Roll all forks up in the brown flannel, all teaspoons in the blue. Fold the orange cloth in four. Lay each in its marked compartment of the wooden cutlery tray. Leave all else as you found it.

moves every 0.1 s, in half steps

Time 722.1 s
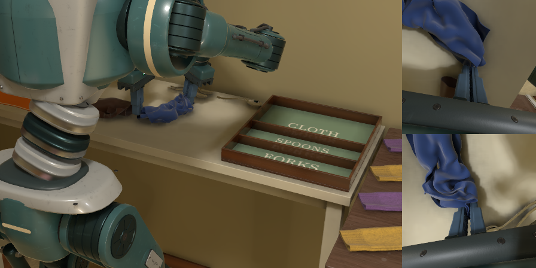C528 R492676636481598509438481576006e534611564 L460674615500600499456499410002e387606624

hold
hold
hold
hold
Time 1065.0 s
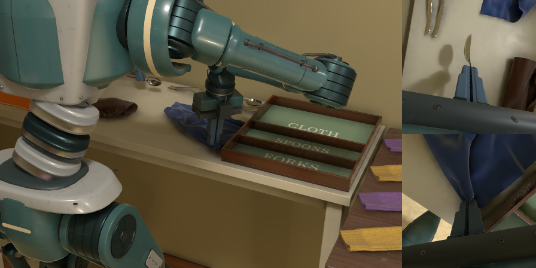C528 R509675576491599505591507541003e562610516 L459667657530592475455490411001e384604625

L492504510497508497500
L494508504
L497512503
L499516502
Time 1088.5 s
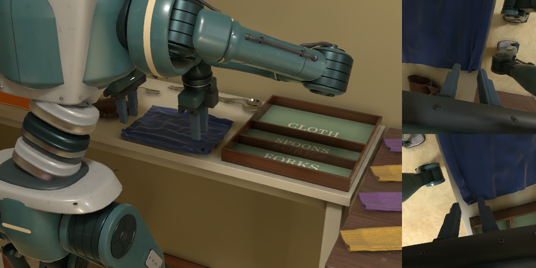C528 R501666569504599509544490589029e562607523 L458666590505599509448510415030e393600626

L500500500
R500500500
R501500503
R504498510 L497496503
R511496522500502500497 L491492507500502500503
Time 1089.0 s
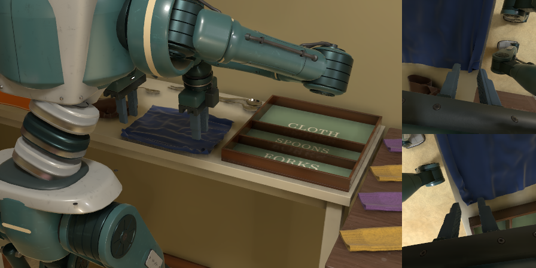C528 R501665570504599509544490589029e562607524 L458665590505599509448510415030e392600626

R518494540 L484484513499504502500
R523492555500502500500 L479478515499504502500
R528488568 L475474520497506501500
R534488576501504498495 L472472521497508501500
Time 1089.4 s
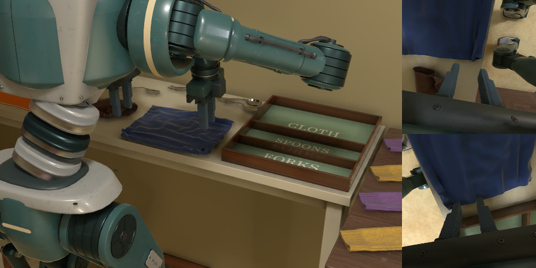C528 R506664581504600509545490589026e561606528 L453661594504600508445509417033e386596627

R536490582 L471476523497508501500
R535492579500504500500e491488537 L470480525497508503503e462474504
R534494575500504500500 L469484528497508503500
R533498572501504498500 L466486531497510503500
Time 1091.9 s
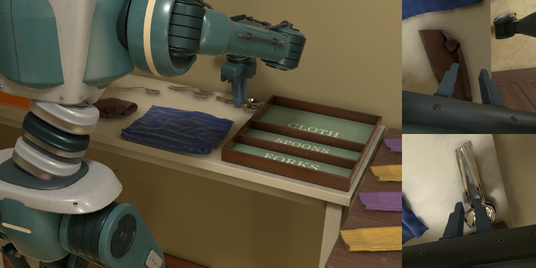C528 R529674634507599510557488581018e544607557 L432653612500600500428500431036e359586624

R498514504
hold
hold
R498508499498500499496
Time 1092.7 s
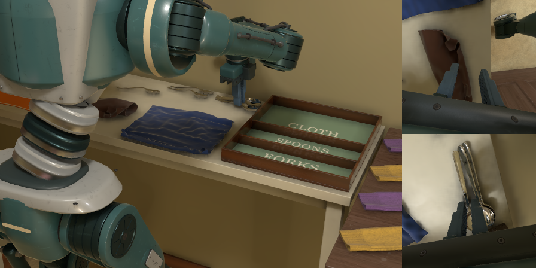C528 R528675635507599511559487580009e543608558 L432653612500600500428500431036e359587624

R500508500497500501497
hold
R499506497500500500497
hold
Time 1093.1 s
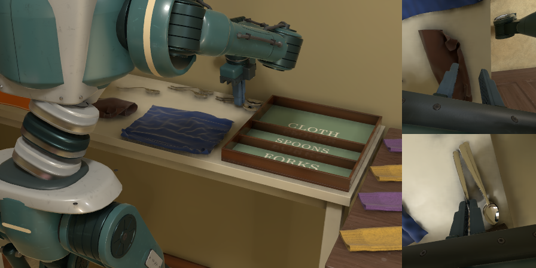C528 R528675635507599510559487580004e543608558 L432653612500600500428500431036e359587624

hold
R501506498499500502505
hold
hold
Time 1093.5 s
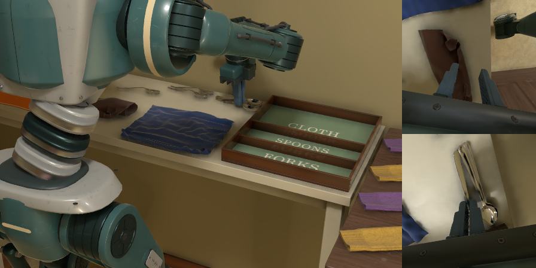C528 R528675635507599510559488580004e543608558 L432653612500600500428500431036e359587624

hold
hold
R499494497
R498482495
R499466493
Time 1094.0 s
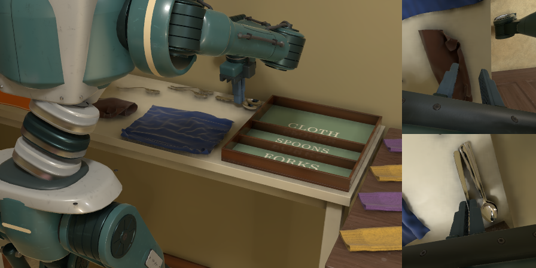C528 R528674635507599510559488580004e544607557 L432653612500600500428500431036e359587624

R494458489 L500500500
R488462482498496499500
R476470473498492499500
R460476460500488500500
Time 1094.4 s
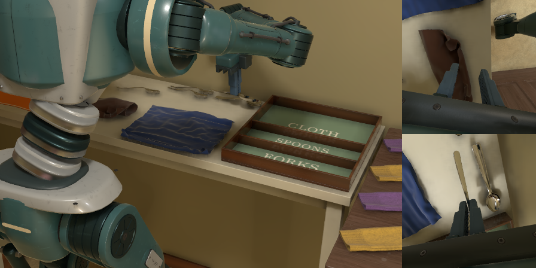C528 R524665630507599510555488582004e547605555 L432653612500600500428500431036e359587624

R448478448500484500500
R439482438500482500500
R433486436499484502500
R435494437497490501500e510500487
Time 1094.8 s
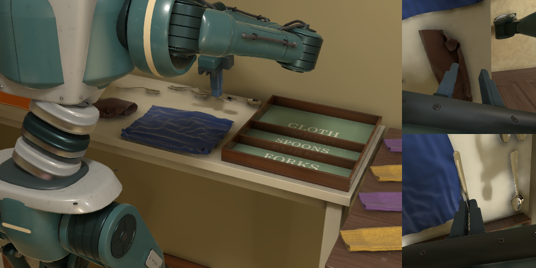C528 R510661616505599512545487588004e551605549 L432653612500600500428500431036e359587624

R438502436
R433512431500498500500
R430522428
R432530429
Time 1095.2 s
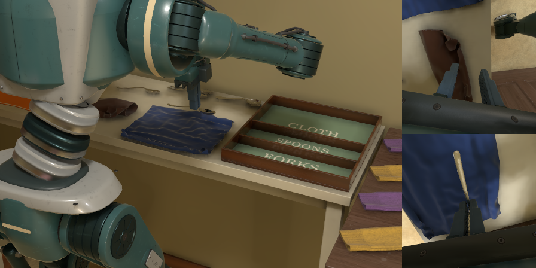C528 R498664603506599512544487589004e552608547 L432653612500600500428500431036e359587624

R440532436
R455528456
R474526474
R487524488
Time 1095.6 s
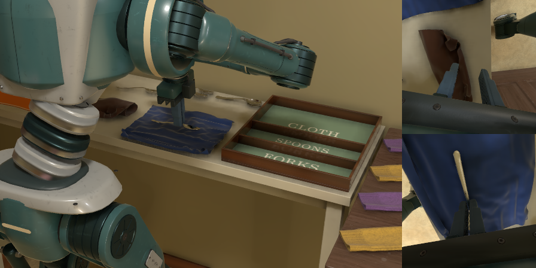C528 R488671592506599511544487589004e549614547 L432653612500600500428500431036e359587624

R495520496
R500518500
R502516501
R500510500
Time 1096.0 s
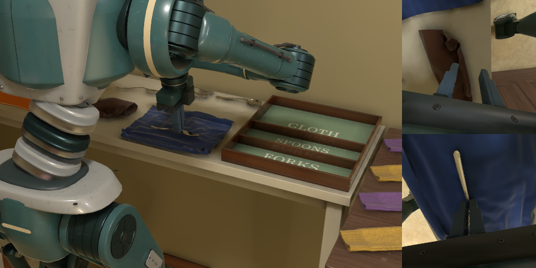C528 R488674592506599511544488589004e548616546 L432653612500600500428500431036e359587624

R500506500
R500504500
hold
hold
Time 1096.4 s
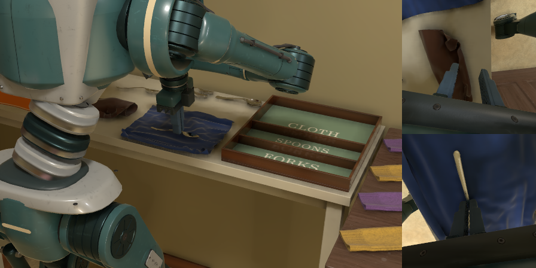C528 R487675592506599511544487589004e548616546 L432653612500600500428500431036e359587624

R500500500499500502510
R500500500499500502507
R500500500500500500500
hold
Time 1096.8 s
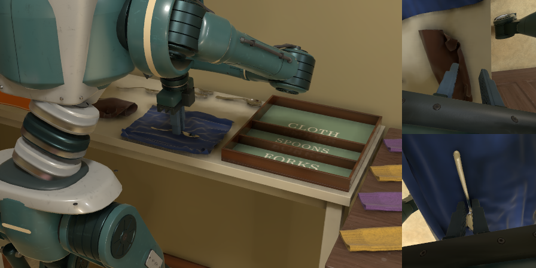C528 R488675592505599511544488589011e548616546 L432653612500600500428500431036e359587624

hold
hold
R500492500
R499484497
R499476497
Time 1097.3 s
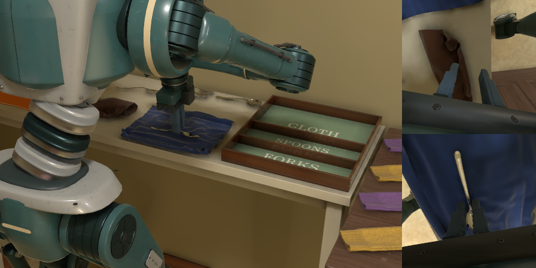C528 R487674592505599511544488589011e548615546 L432653612500600500428500431036e359587624

R500472500
R501474498
R499480497
hold
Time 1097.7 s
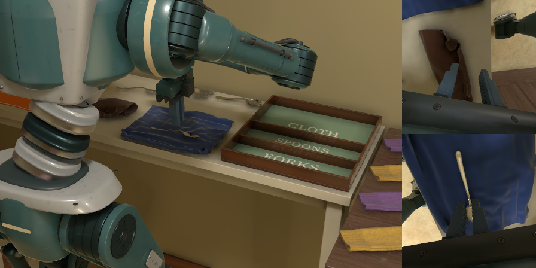C528 R487669591505599511544488589011e549613547 L432653612500600500428500431036e359587624

hold
R500500500
hold
R502498501500500500503
R509496510
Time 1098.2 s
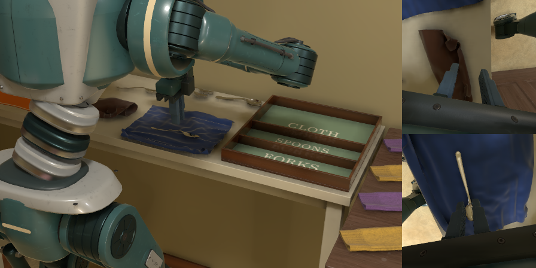C528 R488668592505599511544488589014e549613547 L432653612500600500428500431036e359587624

R520492521501500498500e506484502
R533486535503500497500e510476502
R547482549505500498500
R556480560505500498500
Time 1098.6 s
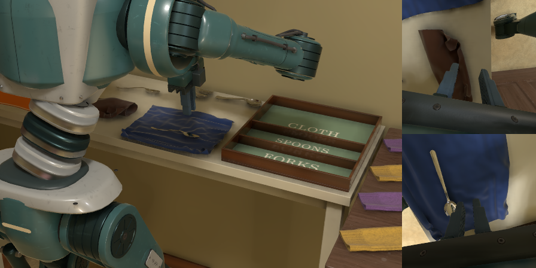C528 R496664601506599514544485589014e551609547 L432653612500600500428500431036e359587624

R560482564505500498504
R560486564505500498500
R559490561505500498500
R559496563505500498500
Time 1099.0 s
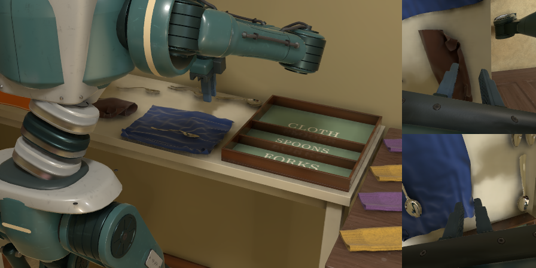C528 R509661615508598517543481588018e553605547 L432653612500600500428500431036e359587624

R560504565506500496500
R561510568506500496500
R563512569505500498500
R558514565505500498500
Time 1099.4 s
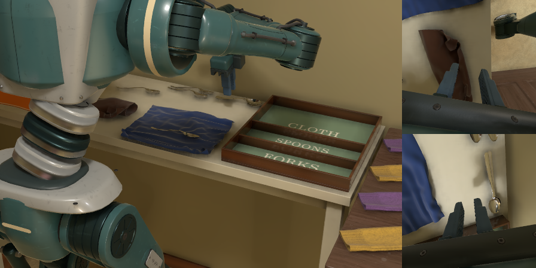C528 R523664630510597521543477587018e551604550 L432653612500600500428500431036e359587624

R552516558506500496500
R538516544
R525516530503500499500
R511518515
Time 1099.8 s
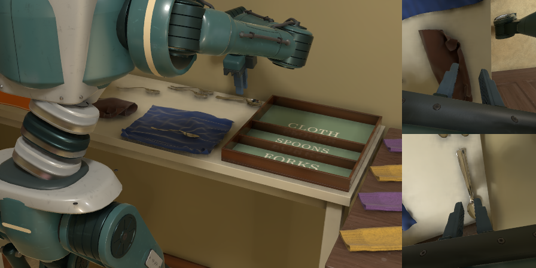C528 R530667638511597523543475587018e547605554 L432653612500600500428500431036e359587624

R501520507
R501518503
R501514503e499498502
R500508500
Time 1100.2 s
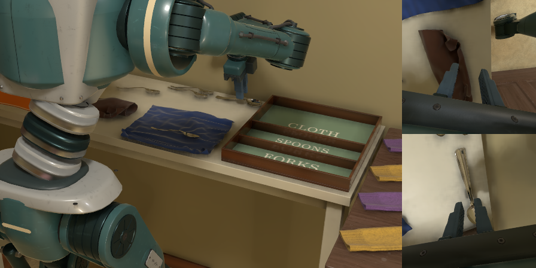C528 R530671639511597523543474587018e546606555 L432653612500600500428500431036e359587624

R500502500
hold
hold
R501506503
R502512505
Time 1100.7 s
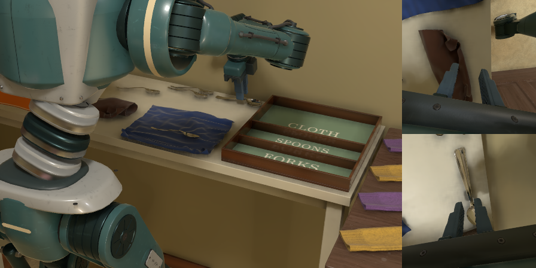C528 R531672639511597523543474587018e546606555 L432653612500600500428500431036e359587624

R503516510500498500500
R502520512
R501518509500498500500
R501514507
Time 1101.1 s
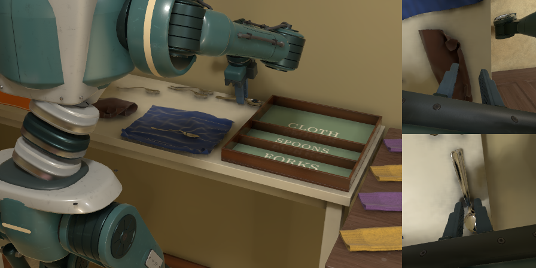C528 R531675641511597523541474587018e544608557 L432653612500600500428500431036e359587624

hold
hold
R500500500
R500500500500500500496
hold
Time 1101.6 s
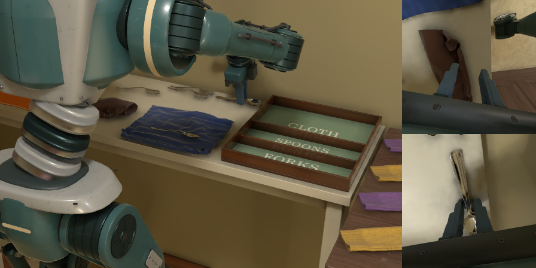C528 R531676642511597523541474587016e543608557 L432653612500600500428500431036e359587624

R500500500500500500496
R500500500500500500496
R500500500500500500497
R500500500500500500497
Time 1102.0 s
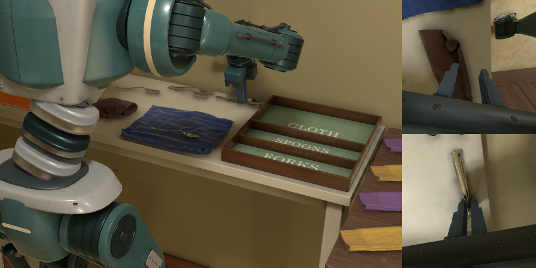C528 R531676642511597523541474587008e543608557 L432653612500600500428500431036e359587624

hold
R500500500500500500497
hold
hold
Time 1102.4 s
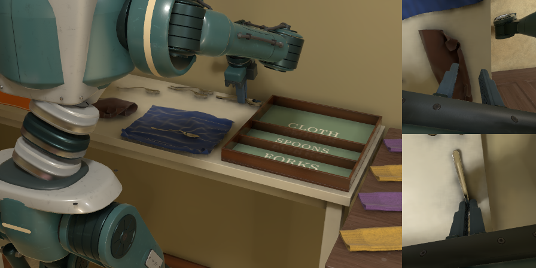C528 R531676642511597523541474587005e543608557 L432653612500600500428500431036e359587624

R500500500500500500505
hold
hold
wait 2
R499488497
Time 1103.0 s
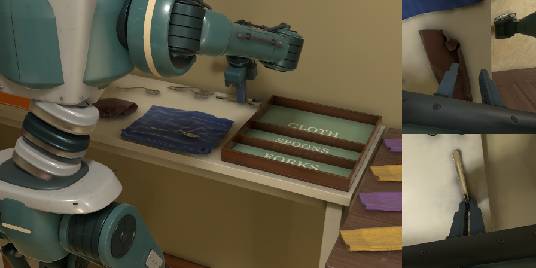C528 R531676642511597523541474587005e543608557 L432653612500600500428500431036e359587624

R498476495
R498464495
R495460491
R490464483
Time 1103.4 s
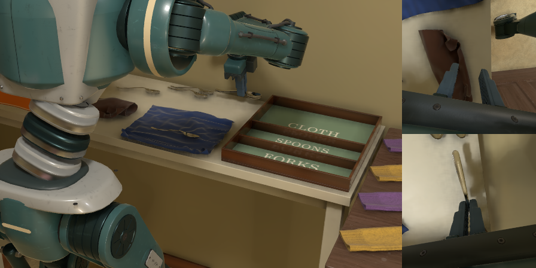C528 R530669640511597523541474587005e546606556 L432653612500600500428500431036e359587624

R480472475
R468476463
R455478451500502500500
R444482440
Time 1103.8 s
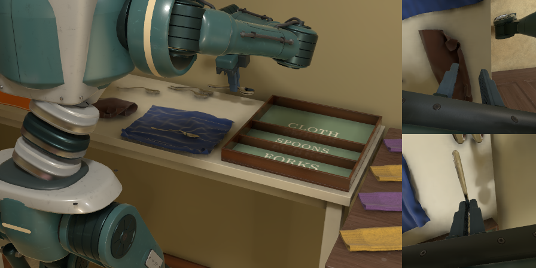C528 R523663632511597524542474587005e550604552 L432653612500600500428500431036e359587624

R439486434e515498478
R439490434e511498483
R441494437500502500500e507504488
R440502435e502512490
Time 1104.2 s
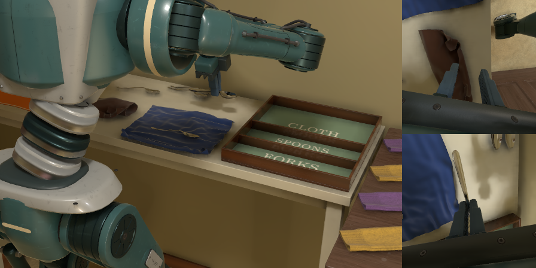C528 R510661618512596524543473587005e553605547 L432653612500600500428500431036e359587624

R437508431e499516491
R435514426e497520492
R433520425e490524498
R439524432
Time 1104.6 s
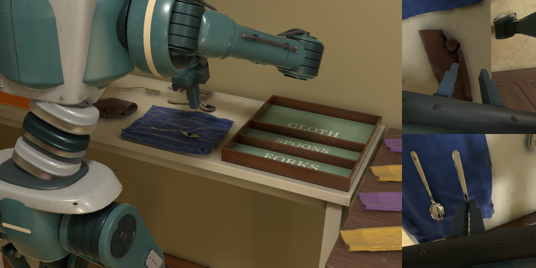C528 R498663604512596524543473586005e552609546 L432653612500600500428500431036e359586624

R448524442
R464522461
R480520479
R491520490
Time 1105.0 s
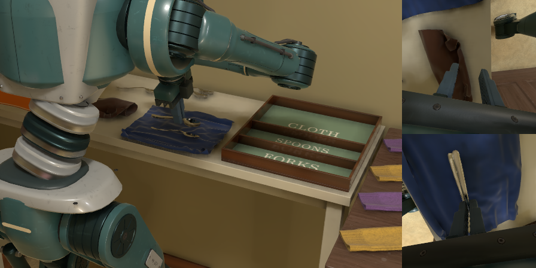C528 R488669593512596523543474586005e549614546 L432653612500600500428500431036e359586624

R497518497
R500516500
R500516500
R500512500
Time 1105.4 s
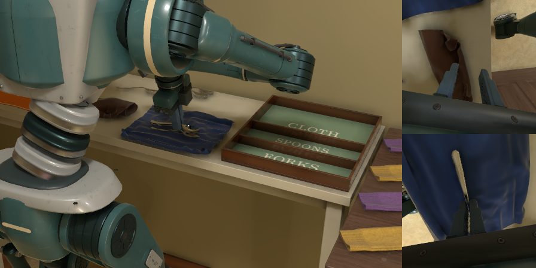C528 R488673592512597523543474587005e548616545 L432653612500600500428500431036e359586624

R500506500
R500504500
hold
hold
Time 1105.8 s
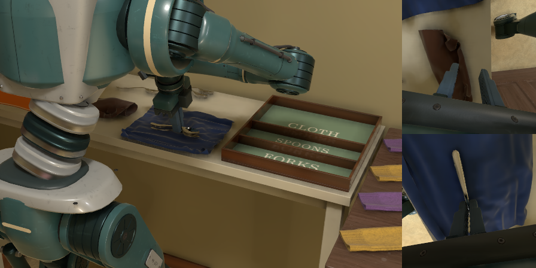C528 R488674592512597523543474587005e548616545 L432653612500600500428500431036e359586624

hold
R500498500500500500510
R500498500500500500507
hold
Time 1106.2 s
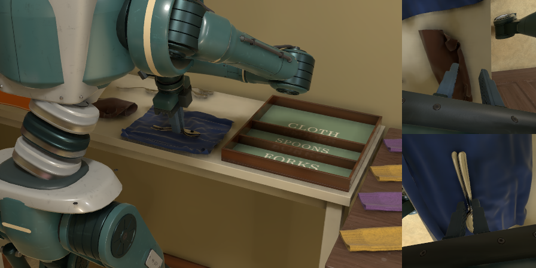C528 R488674592512597523543474587012e548616545 L432653612500600500428500431036e359586624

hold
hold
hold
hold
R500494500
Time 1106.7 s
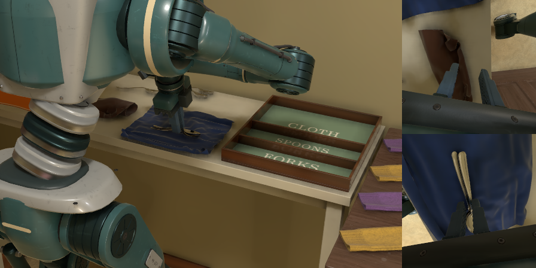C528 R488674592512597523543474587012e548616545 L432653612500600500428500431036e359586624

R500484500
R499476497
R499472497
R499474497
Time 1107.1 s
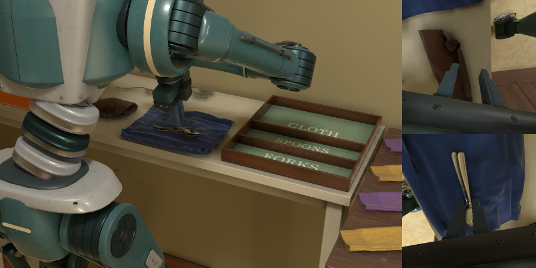C528 R487668592512597523543474587012e549615546 L432653612500600500428500431036e359586624

R498480499
hold
R500498500
hold
hold
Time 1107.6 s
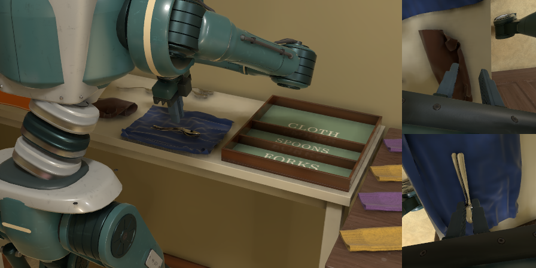C528 R487666591512597523543474587012e549614546 L432653612500600500428500431036e359586624

R501496513
R503494529499500502503
R504490549499502502500
R506486565497504501504
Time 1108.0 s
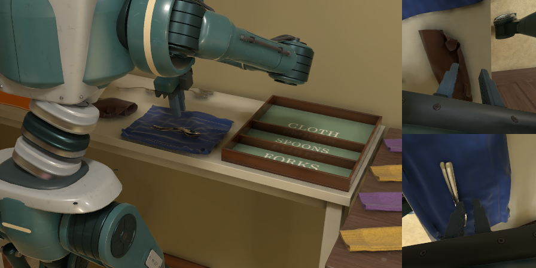C528 R488665600511597523544475586016e548613549 L432653612500600500428500431036e359586624

R507484578497504501500
R510484586497504501500
R510488586
R509492584499502502500e473482541
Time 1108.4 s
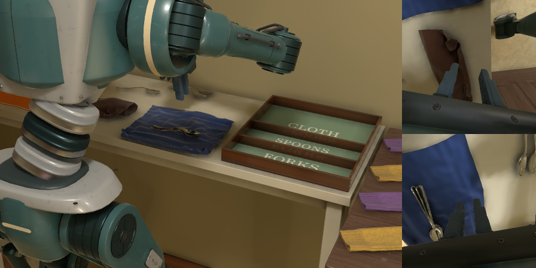C528 R490662618511597520546477586016e542610558 L432653612500600500428500431036e359586624

R507500583497504501500
R508504585497504501500
R511508589499504502500
R510512591499504502500
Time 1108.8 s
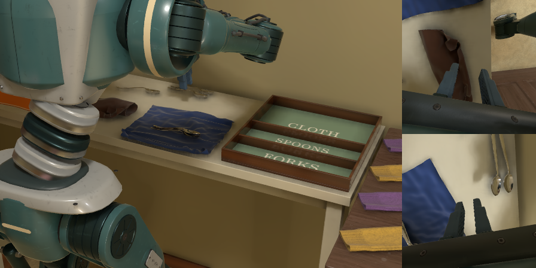C528 R491662635510598518549480585016e533607567 L432653612500600500428500431036e359587624

R511514584
R510516575500502500500
R508516555500502500500
R505516536
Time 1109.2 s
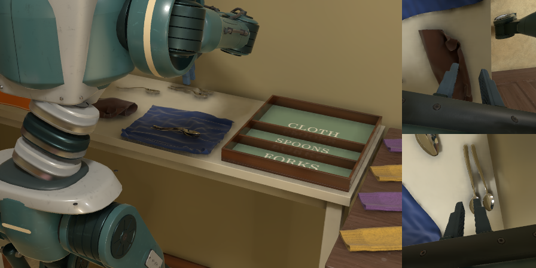C528 R493666652509598516551482584016e521606575 L432653612500600500428500431036e359587624

R504518521
R503520510
R503520503
R501516503
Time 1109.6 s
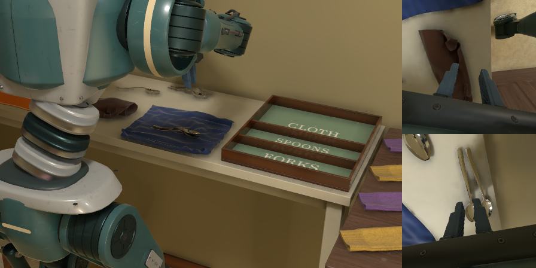C528 R494670654510598516551481584016e517607576 L432653612500600500428500431036e359587624

hold
hold
hold
R501506503
R500512504497500501500
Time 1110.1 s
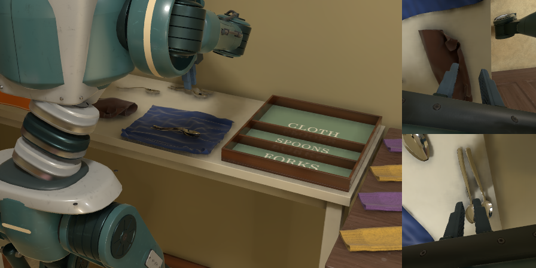C528 R494671654510598517551481584016e516607576 L432653612500600500428500431036e359587624

R500516506497500503500
R501518507497500503500
R502518505
R500514504497500501500
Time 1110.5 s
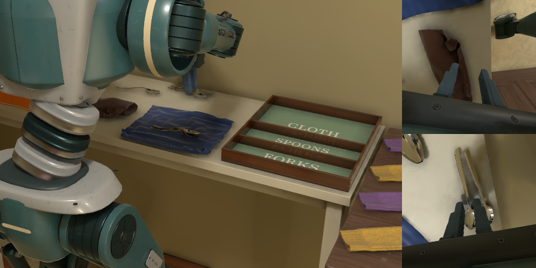C528 R494675656508599514551484585016e512608577 L432653612500600500428500431036e359587624

R499508502
hold
hold
R502500501500500500496
